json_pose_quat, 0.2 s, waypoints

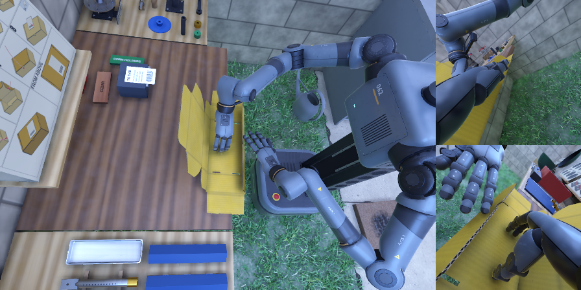R 570 -26 778, 2 2 -100, 4 100 2, 80, tips 17 -3 123, 28 93 125, 6 95 125, -17 95 121. L 422 48 768, 12 -28 -95, -36 88 -31, 28, tips 58 -103 74, 33 -142 97, 6 -153 102, -22 -144 98. Base. Camera 739 360 1636, -16 -38 -91, -99 3 16
{"right": {"position": [0.570, -0.026, 0.778], "rotation": [0.008, 0.020, 1.000, 0.010], "gripper": 0.080, "thumb": [0.017, -0.003, 0.123], "index": [0.028, 0.093, 0.125], "middle": [0.006, 0.095, 0.125], "ring": [-0.017, 0.095, 0.121]}, "left": {"position": [0.422, 0.048, 0.768], "rotation": [0.034, -0.191, 0.969, -0.153], "gripper": 0.028, "thumb": [0.058, -0.103, 0.074], "index": [0.033, -0.142, 0.097], "middle": [0.006, -0.153, 0.102], "ring": [-0.022, -0.144, 0.098]}, "base": [0.000, 0.000, 0.000]}

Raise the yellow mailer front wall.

{"right": {"position": [0.569, -0.027, 0.767], "rotation": [0.002, 0.018, 1.000, 0.017], "gripper": 0.077, "thumb": [0.017, 0.001, 0.124], "index": [0.028, 0.094, 0.125]}, "left": {"position": [0.376, 0.061, 0.751], "rotation": [0.039, -0.180, 0.960, -0.209], "gripper": 0.027, "index": [0.034, -0.143, 0.096], "ring": [-0.022, -0.143, 0.098]}, "base": [0.000, 0.000, 0.001]}
